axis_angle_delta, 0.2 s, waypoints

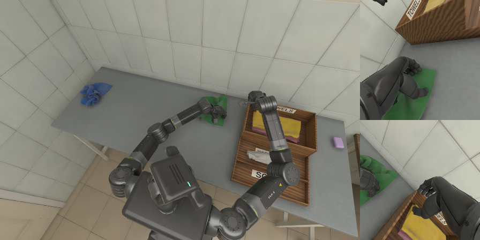R 675 -224 193, 18 0 -98, 95 26 17, 44, tips 15 17 124, 21 77 125, 4 77 125, -12 77 122, -28 79 109. L 626 -66 24, 1 -1 -100, -71 71 -1, 52, tips 15 -13 124, 21 -80 125, 4 -81 125, -13 -81 122, -28 -83 109. Base. Camera -18 -115 1010, 48 25 -84, 35 -93 -7

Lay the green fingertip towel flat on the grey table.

right position: 0.0 0.0 0.0; gripper: 4.5; thumb: 0.0 0.0 0.0; index: 0.0 0.0 0.0; middle: 0.0 0.0 0.0; ring: 0.0 0.0 0.0; little: 0.0 0.0 0.0
left position: 0.1 0.0 -0.8; rotation: 0.17 -0.51 0.85 0.1; gripper: 5.3; thumb: 0.0 0.0 0.0; index: 0.0 -0.1 0.0; middle: 0.0 0.0 0.0; ring: 0.0 0.0 0.0; little: 0.0 0.0 0.0
base: 0.0 0.0 0.0
